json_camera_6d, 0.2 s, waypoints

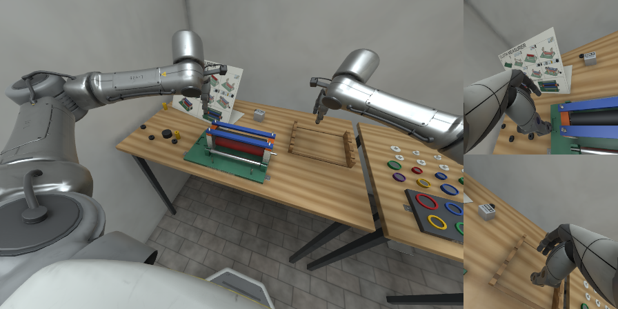R 339 -154 632, 0 68 73, 35 -69 64, 50, tips 13 18 134, 25 84 135, 6 84 135, -11 84 131. L -96 -194 622, 1 68 74, 6 73 -68, 43, tips 12 -10 134, 17 -92 136, 7 -47 80, -11 -43 71. Base. Camera 543, 0 -68 -73
{"right": {"position": [0.339, -0.154, 0.632], "rotation": [-0.936, -0.259, 0.240, 0.353, -0.686, 0.636], "gripper": 0.050, "thumb": [0.013, 0.018, 0.134], "index": [0.025, 0.084, 0.135], "middle": [0.006, 0.084, 0.135], "ring": [-0.011, 0.084, 0.131]}, "left": {"position": [-0.096, -0.194, 0.622], "rotation": [0.998, -0.054, 0.034, 0.062, 0.734, -0.677], "gripper": 0.043, "thumb": [0.012, -0.010, 0.134], "index": [0.017, -0.092, 0.136], "middle": [0.007, -0.047, 0.080], "ring": [-0.011, -0.043, 0.071]}, "base": [0.000, 0.000, 0.000]}

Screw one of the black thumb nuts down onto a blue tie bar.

{"right": {"position": [0.339, -0.154, 0.632], "rotation": [-0.936, -0.258, 0.240, 0.353, -0.686, 0.636], "gripper": 0.050, "thumb": [0.013, 0.017, 0.134], "index": [0.025, 0.083, 0.135], "middle": [0.006, 0.084, 0.135], "ring": [-0.011, 0.084, 0.131]}, "left": {"position": [-0.151, -0.197, 0.625], "rotation": [0.976, -0.162, 0.145, 0.218, 0.717, -0.662], "gripper": 0.030, "thumb": [0.014, -0.019, 0.134], "index": [0.017, -0.081, 0.136], "middle": [0.007, -0.047, 0.080], "ring": [-0.011, -0.044, 0.071]}, "base": [0.000, 0.000, 0.000]}
